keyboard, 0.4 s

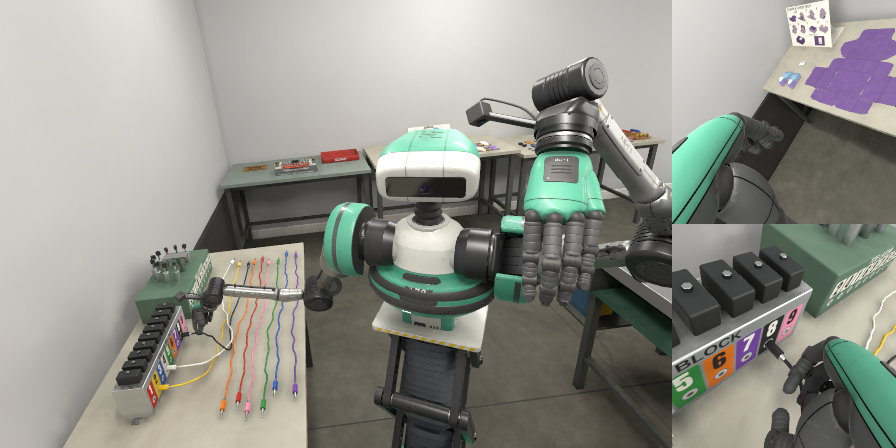R -559 857 1110, -25 94 -25, -52 9 85, 7, tips 18 31 106, 18 63 108, 7 43 74, -10 40 66, -22 39 60. L 223 266 427, 0 100 0, 42 0 91, 96, tips 15 12 123, 21 -106 124, 4 -106 125, -13 -107 122, -28 -104 102. Base. Camera 1766, -4 40 91, 100 9 0

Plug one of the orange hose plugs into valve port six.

R> d57 r3 s86 i1 q23 j2
